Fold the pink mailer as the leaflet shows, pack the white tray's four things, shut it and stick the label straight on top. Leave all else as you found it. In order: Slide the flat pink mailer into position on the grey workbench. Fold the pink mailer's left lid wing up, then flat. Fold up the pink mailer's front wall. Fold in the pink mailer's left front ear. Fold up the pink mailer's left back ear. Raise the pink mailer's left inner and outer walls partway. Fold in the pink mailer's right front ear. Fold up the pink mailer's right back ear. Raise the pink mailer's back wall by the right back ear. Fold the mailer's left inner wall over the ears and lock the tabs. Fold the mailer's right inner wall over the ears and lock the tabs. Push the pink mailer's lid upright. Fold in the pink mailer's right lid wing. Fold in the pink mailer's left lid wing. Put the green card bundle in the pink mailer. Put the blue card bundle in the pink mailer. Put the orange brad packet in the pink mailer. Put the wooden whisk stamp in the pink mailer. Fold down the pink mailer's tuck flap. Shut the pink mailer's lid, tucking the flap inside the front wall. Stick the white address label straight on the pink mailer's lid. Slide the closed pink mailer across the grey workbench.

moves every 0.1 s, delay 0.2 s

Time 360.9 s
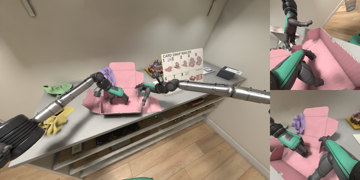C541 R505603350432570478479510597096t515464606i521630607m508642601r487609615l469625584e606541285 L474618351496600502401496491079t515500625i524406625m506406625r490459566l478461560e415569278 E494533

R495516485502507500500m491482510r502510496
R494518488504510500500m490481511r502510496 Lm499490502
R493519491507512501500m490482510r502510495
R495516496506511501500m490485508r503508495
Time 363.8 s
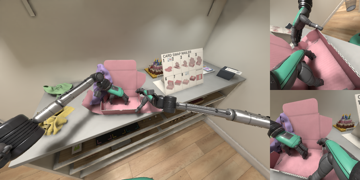C541 R502606346430571510504491599096t516474615i521616617m506618617r487620615l472612597e609557278 L474618351496600502401496491079t515500625i524406625m506406625r490459566l478461560e415569278 E494533

Rt500505502i500497502m497497502r501493504l500498502
Rt500506503i500496502m497497502r501493504l500497502
Rt500507503i500495502m497496502r501492504l500497502
Rt500508503i500495502m497496502r501492503l500498502
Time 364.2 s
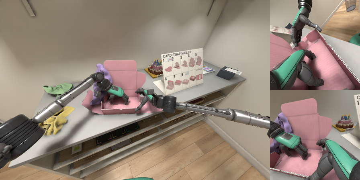C541 R503606346430570510505490599096t516479617i521612620m507615620r487616617l472609599e609557278 L474618351496600502401496491079t515500625i523407625m506406625r490459566l478461560e415569278 E494533

Rt500508503i500496502m497496502r501492503l500498501
Rt500508503i500496502m497496502
R501506503496500501500t499508503i500495502m498496502r501493503l500499501 Li501500501m499491502
R501507504494500501500t500510502i500495502m498495502r501492502l499500500
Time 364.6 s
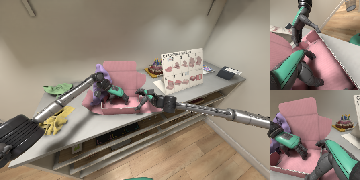C541 R503606346430570511505490599096t516486620i521606623m507611622r487613619l473604603e609557278 L474618351496600502401496491078t515500625i523407625m506406625r490459566l478461560e415569278 E494533

Rt500515504i500491504m497491503r501490502l499499501 Li501500500
Rt500514503r501489501l500497502 Lm499492502
Rt500509503i500495502r501490501l500496502
Rt500503502i500501500
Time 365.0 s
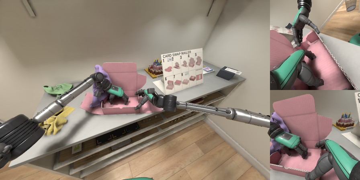C541 R503606346429570508505494600094t515492623i521599626m508604625r486607620l472602604e609556278 L474618352496600502401496490079t515500625i523407626m506406625r490459566l478461560e415569278 E494533

Rt500500501i500503499m496499500
R500507504t500499500i500504499
Rr502495501
Rt500503501i500500499m496497500r502491501l500499500
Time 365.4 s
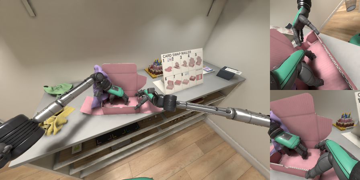C541 R503606346429570508505494600093t515491624i521596627m508602625r486603621l473596607e609556278 L474618351496600502401496491078t515500625i524407626m506407625r490459566l478461560e415569278 E494533

Rt500502501i500499499
hold
hold
Rt500502501i500501500
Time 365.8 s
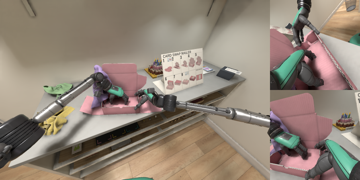C541 R503606346429570508505493600094t515489623i521597626m508600625r486601620l473592608e608556278 L474618351496600502401496491078t515500625i524407626m506407625r490459566l478461560e415569278 E494533

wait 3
Lm500491501
hold
hold
R500507503497501500500 Li499500500
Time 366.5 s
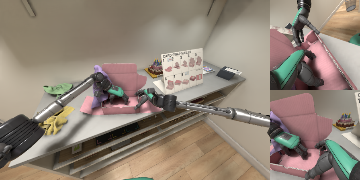C541 R503606346429570508505493600095t515489623i521598626m508600625r486600620l473591608e608556278 L474618351496600502401496491079t515500625i524407625m506406625r490459566l478461560e415569278 E494533

hold
Rm496499500 Lm500492502
R501507502
L499511499
L499501498
L499489498m500493502
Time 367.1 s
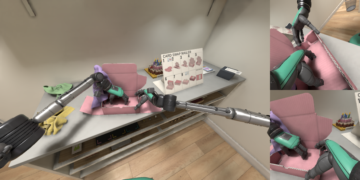C541 R503606346429570508505494600095t515489623i521598626m508600625r486600620l473592608e609556278 L474618351495600501401495491079t515500625i524406625m506406625r490459566l478461560e414569278 E494533

L500478498
L500468497m500503499
L498466493m500507499
L494465490500499500500m500506499e486487498
